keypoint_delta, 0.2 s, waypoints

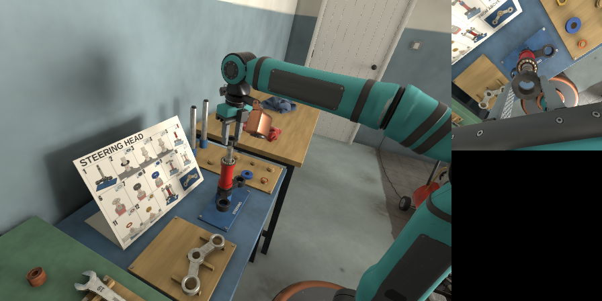R 56 359 660, 0 100 0, 76 0 65, 44. Camera 642, 6 52 85, 99 -11 0

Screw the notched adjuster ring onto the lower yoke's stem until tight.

R501512501508500507493500494
